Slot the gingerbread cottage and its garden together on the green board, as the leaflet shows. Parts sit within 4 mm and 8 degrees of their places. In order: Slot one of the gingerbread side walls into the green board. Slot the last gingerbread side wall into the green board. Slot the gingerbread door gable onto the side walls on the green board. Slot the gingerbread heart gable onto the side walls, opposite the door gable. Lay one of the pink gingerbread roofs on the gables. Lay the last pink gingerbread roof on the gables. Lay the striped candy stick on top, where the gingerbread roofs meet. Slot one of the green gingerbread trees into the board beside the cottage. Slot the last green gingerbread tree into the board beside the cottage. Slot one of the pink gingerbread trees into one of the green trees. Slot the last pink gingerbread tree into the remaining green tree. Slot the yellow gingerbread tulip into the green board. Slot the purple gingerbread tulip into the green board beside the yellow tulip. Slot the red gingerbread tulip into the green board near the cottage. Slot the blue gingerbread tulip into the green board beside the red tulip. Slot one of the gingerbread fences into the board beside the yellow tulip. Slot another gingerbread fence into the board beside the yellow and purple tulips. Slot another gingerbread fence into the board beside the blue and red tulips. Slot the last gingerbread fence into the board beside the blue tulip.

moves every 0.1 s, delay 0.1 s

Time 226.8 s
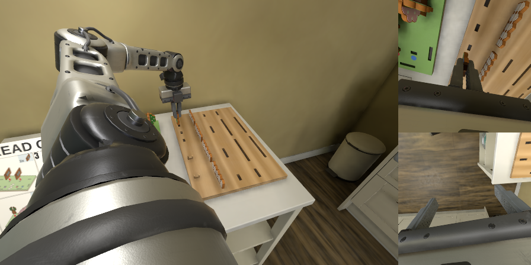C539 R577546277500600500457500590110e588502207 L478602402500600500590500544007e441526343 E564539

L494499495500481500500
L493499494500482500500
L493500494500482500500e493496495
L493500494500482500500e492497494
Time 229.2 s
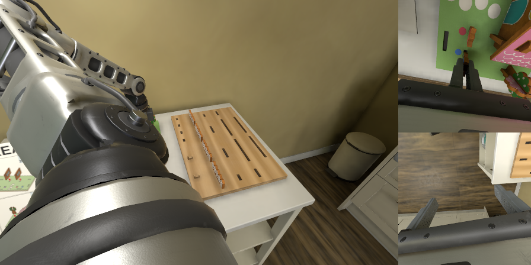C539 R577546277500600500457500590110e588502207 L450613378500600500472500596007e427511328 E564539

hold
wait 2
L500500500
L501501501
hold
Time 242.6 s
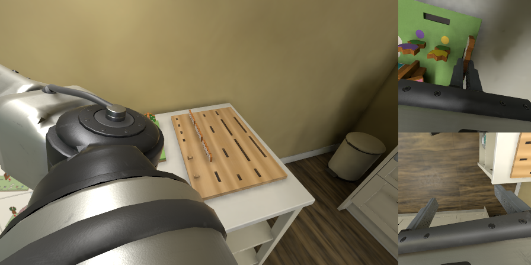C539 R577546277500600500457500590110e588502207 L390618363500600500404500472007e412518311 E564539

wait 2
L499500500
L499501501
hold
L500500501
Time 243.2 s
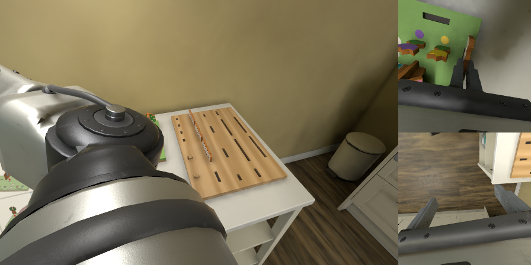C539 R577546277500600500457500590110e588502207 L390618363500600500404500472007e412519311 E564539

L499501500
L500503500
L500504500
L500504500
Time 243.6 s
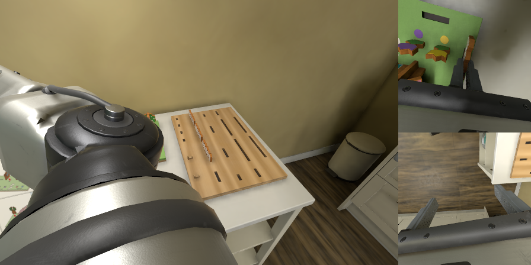C539 R577546277500600500457500590110e588502207 L390619364500600500404500472007e412520311 E564539

L500504500
L500504500
L500505500
L500505500
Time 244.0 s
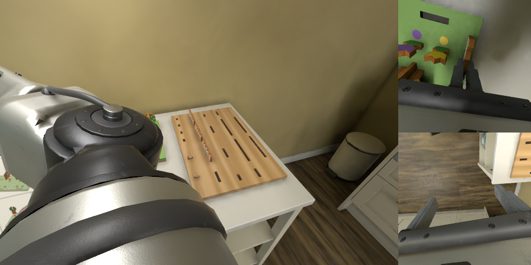C539 R577546277500600500457500590110e588502207 L390621363500600500404500472007e412521312 E564539

L500503500
hold
L500501500
L500501500499500500500
hold
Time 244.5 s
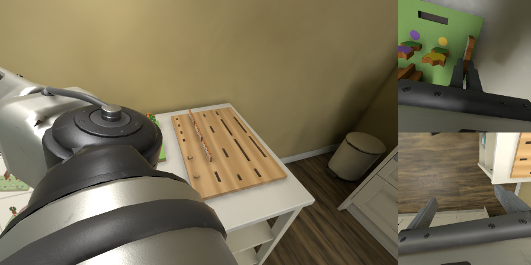C539 R577546277500600500457500590110e588502207 L390622364500600500404500472007e412522312 E564539

hold
L500501500500500500517
hold
hold
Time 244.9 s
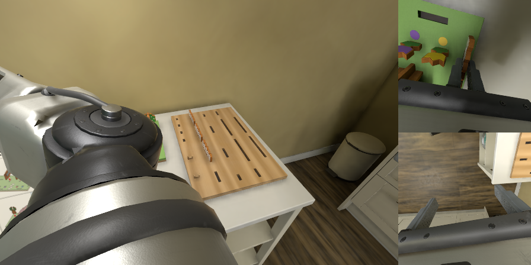C539 R577546277500600500457500590110e588502207 L390622363500600500404500472024e412522312 E564539

hold
L500493500
L500482501
L504470500
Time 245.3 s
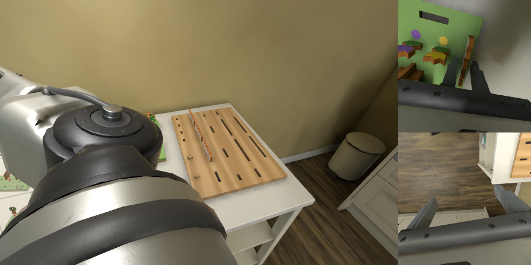C539 R577546277500600500457500590110e588502207 L390618364500600500404500472024e413519311 E564539

L512461500e506467494
L519464501500503500500
L523477502500508500500
L521488502500513500500
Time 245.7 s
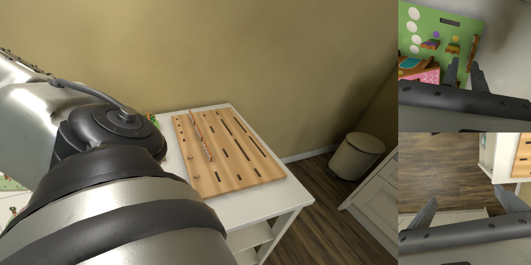C539 R577546277500600500457500590110e588502207 L397604364499600500403499478024e415507309 E564539

L516494502500516499500
L513497501500518499500
L514498501500519500500
L517499501500520500500
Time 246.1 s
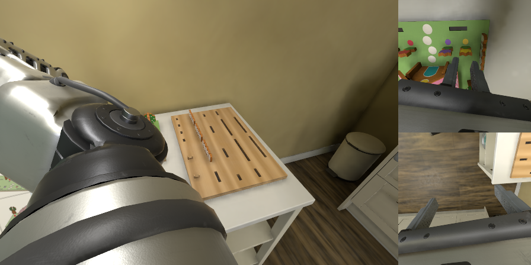C539 R577546277500600500457500590110e588502207 L404602365500600500400500504024e415505307 E564539

L520499501500519500500
L522499502500519500500
L524500502500519500500
L525500502500519500500
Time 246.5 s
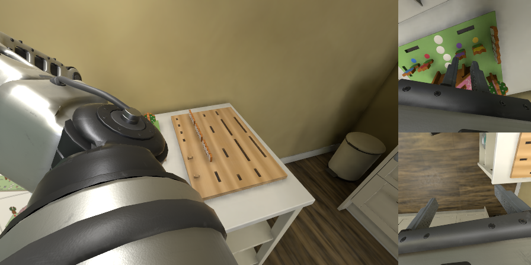C539 R577546277500600500457500590110e588502207 L414602365500600500406500533024e416504308 E564539

L525500502499519500500
L525500502499519499500
L525500502500519499500
L525500502500519500500
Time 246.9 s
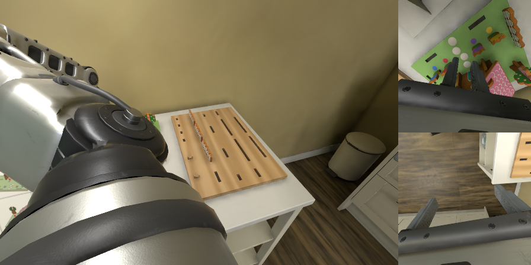C539 R577546277500600500457500590110e588502207 L425602366500600500420500559024e417503309 E564539

L525500502500519500500
L525500502500519500500
L524500501500519500500
L525500501500519500500
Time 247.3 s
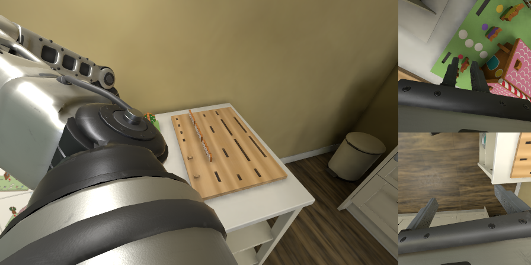C539 R577546277500600500457500590110e588502207 L436602367500600500440500580024e418504312 E564539

L525500502500519499500
L525500503500519499500
L525500502500518500500
L525500502500518500500
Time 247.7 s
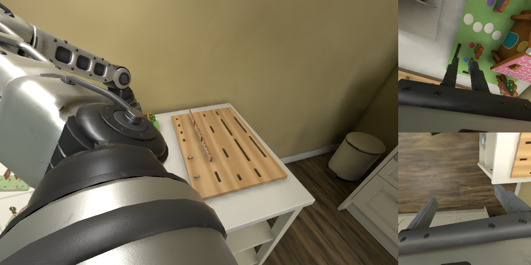C539 R577546277500600500457500590110e588502207 L447602368500600500466500594024e420505316 E564539

L525500502500519500500
L525500502500519500500
L525500502500519500500
L525500502500519500500
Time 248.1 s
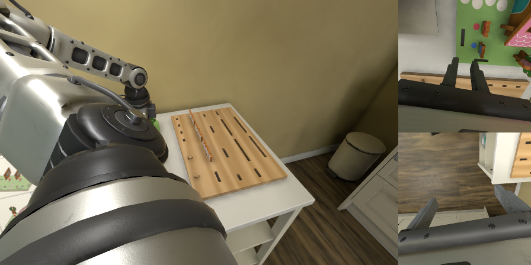C539 R577546277500600500457500590110e588502207 L458602369500600500495500600024e422507321 E564539

L525500502500519499500
L524500502500519499500
L524500502500519500500
L525500502500519500500
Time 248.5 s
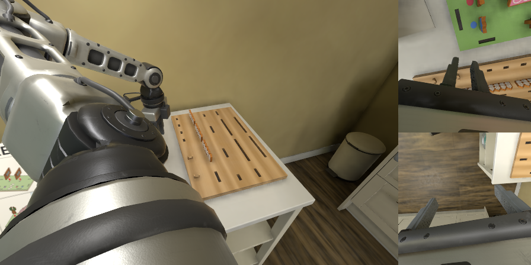C539 R577546277500600500457500590110e588502207 L469602369500600500524500597024e425510326 E564539

L525500502501519500500
L525499502501519500500
L525500502500519500500
L525500502500519500500
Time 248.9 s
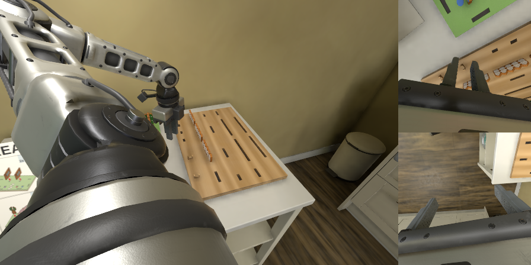C539 R577546277500600500457500590110e588502207 L480602370500600500551500586024e429514331 E564539

L525500502500519500500
L524500502500519500500
L522500502500518500500
L520501502500518500500
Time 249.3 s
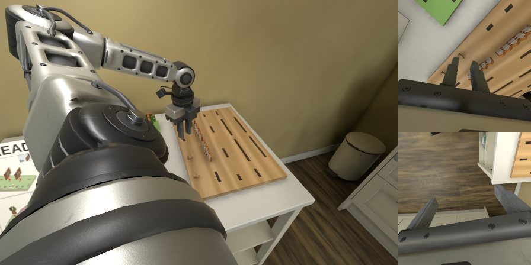C539 R577546277500600500457500590110e588502207 L491602371500600500574500567024e434518337 E564539

L518501502500519499500
L516502501500519500500
L514502501500519500500
L513504501500518500500
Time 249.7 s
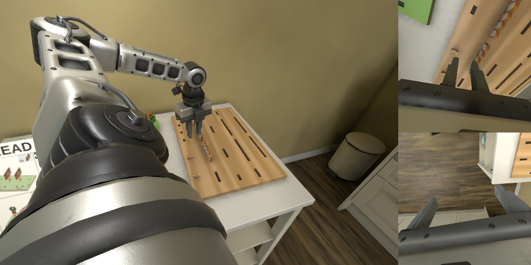C539 R577546277500600500457500590110e588502207 L498602372500600500590500543024e438522341 E564539

L515505501500516500500
L518512502500511500500
L521521502
L518524501
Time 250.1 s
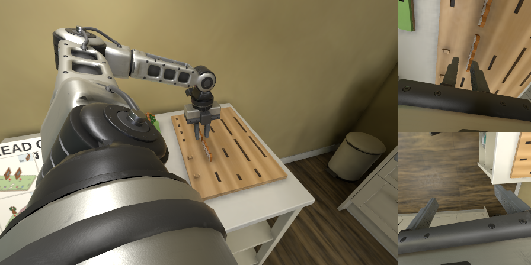C539 R577546277500600500457500590110e588502207 L506608372500600500596500527024e444528345 E564539

L510521501
L503513500
L500505500
hold
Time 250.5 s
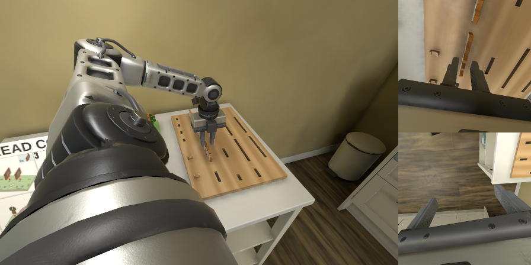C539 R577546277500600500457500590110e588502207 L508614372500600500596500528024e447532347 E564539

hold
L501510500500500499500
L501519500
L501520500
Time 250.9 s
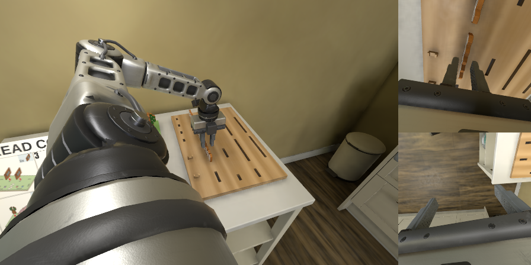C539 R577546277500600500457500590110e588502207 L509618372501600500596500528024e448533347 E564539

L500516500
L500509500
hold
hold
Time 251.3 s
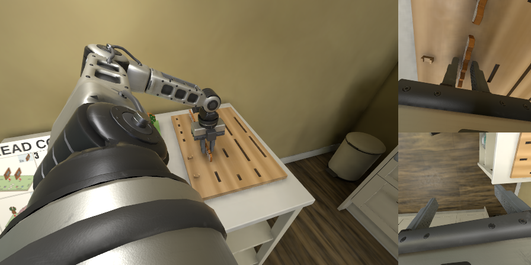C539 R577546277500600500457500590110e588502207 L509623372501600500596499528024e449534348 E564539

L500500500501500500476
hold
hold
hold
hold
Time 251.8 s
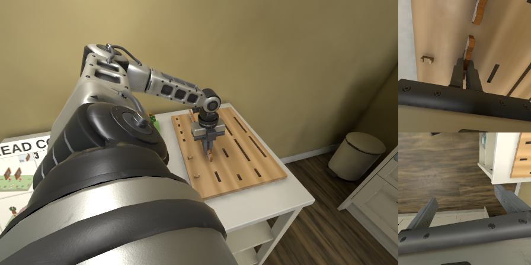C539 R577546277500600500457500590110e588502207 L509623372501600501596499528007e449534348 E564539

hold
L500490500
L498478500
L488469498
L477466495
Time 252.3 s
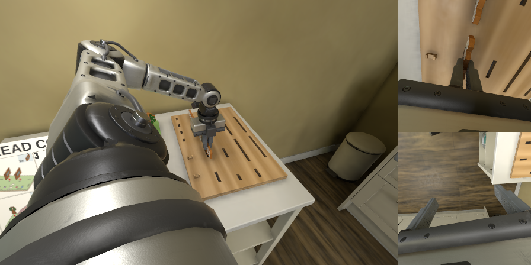C539 R577546277500600500457500590110e588502207 L506614372501600501596499528007e445530346 E564539

L472473494499496500500
L471484494499490500500
L474493495499485500500e482487486
L478496496500482500500e486490488
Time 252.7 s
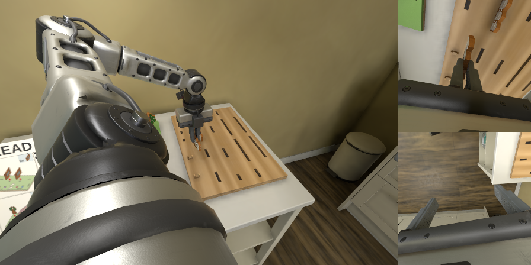C539 R576546277500600500457500590110e588502207 L494606370501600500591499540007e436521339 E564539

L476497495500481501500
L471498494500481501500
L465498493500481500500
L460499492499481500500
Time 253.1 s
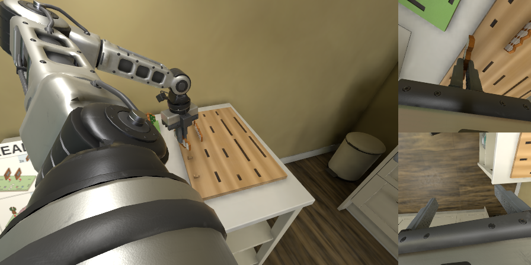C539 R577546277500600500457500590110e588502207 L481605367500600501576499565007e430513332 E564539

L459499492499481500500
L459499492500481500500
L458498491500481500500
L458498492500481501500
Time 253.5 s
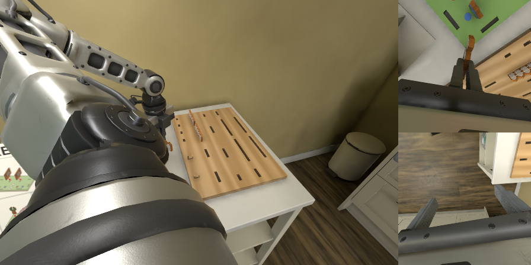C539 R577546277500600500457500590110e588502207 L463605364500600500554500584007e424506322 E564539

L458499492500481501500
L458499492500481500500
L458499492500481500500
L459499492500481500500
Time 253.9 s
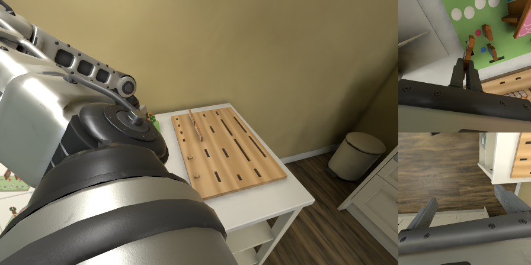C539 R577546277500600500457500590110e588502207 L444604360500600500527500596007e419502312 E564539

L460499492499481500500
L462499492499481501500
L468500494500481501500
L474501495500481500500
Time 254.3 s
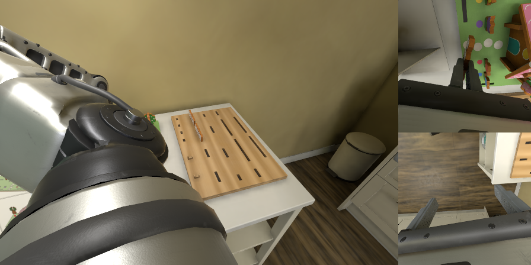C539 R577546277500600500457500590110e588502207 L428604357500600500497500600007e416501305 E564539

L479502496500482500500
L481503496500483501500
L478507495500489501500
L472512495500495500500e494509496
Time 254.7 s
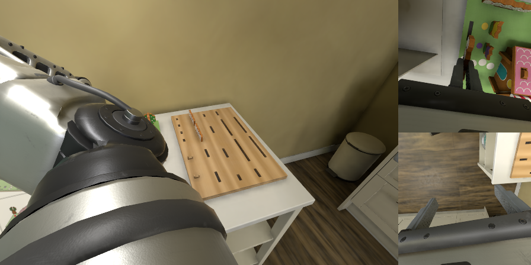C539 R577546277500600500457500590110e588502207 L418606355499600500474500597007e415501303 E564539

L474520495e496511503
L480525496500499500500e497514508
L489523498
L496517500
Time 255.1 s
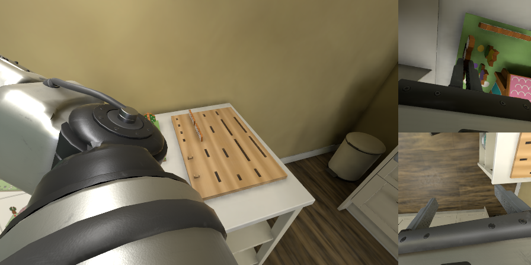C539 R577546277500600500457500590110e588502206 L410615353500600500472500596007e413507304 E564539

L500510500
L500505500
hold
hold
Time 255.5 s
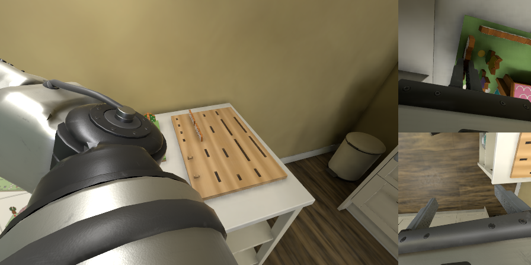C539 R577546277500600500457500590110e588502207 L409618353500600500472500596007e413509306 E564539

hold
L501500499
L501501499
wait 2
L500501499
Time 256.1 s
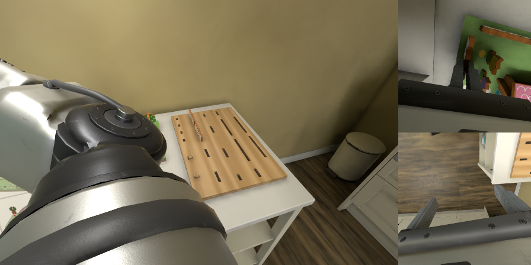C539 R577546277500600500457500590110e588502207 L410618353500600500472500596007e413509306 E564539

L500503499
L500504500
L500505500
L500505500
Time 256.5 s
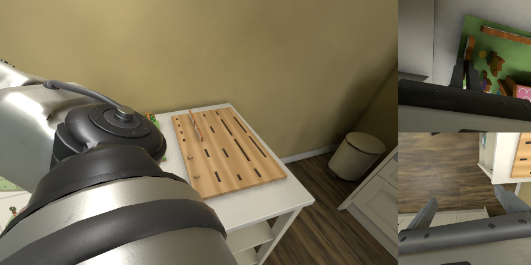C539 R576546277500600500457500590110e588502207 L410620353500600500472500596007e413510306 E564539

L500506500
L500508500500501500500
L500510500
L500511500
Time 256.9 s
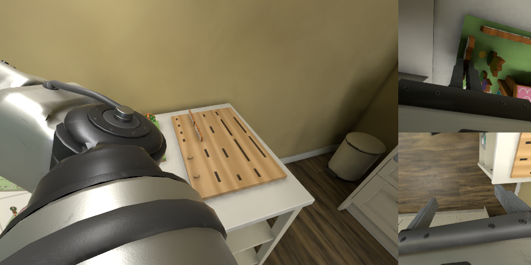C539 R576547277500600500457500590110e588502207 L409620354500600501472499596007e412511307 E564539

L500501501
hold
L500502500
L500500499
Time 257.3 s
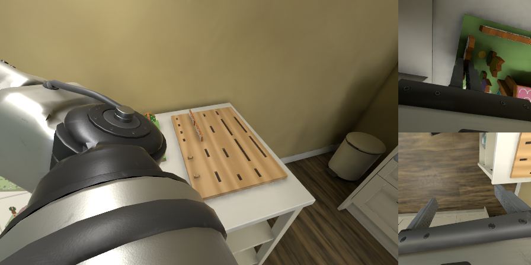C539 R577546277500600500457500590110e588501206 L410620353500600500473500596007e413510306 E564539

hold
hold
L500499499
hold
L500499499500499500500
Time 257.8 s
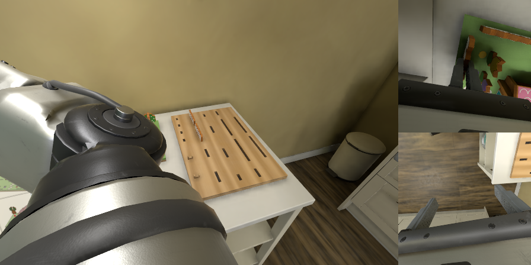C539 R577546277500600500457500590110e588502207 L410620353500600501472499596007e413510306 E564539

L501501499
L501503500
L501504500
L500504499
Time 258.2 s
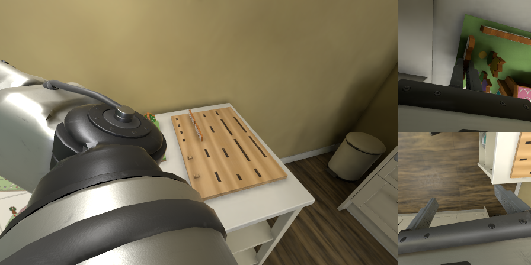C539 R577546277500600500457500590110e588502207 L410621353500600501472499596007e413511307 E564539

L500504499
L500504499
hold
hold
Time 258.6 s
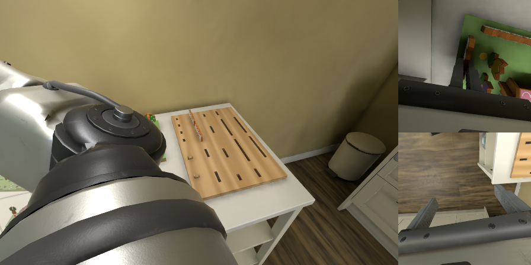C539 R577546277500600500457500590110e588502207 L410622353500600501472499596007e413511307 E564539

L500501500500500500517
hold
hold
hold
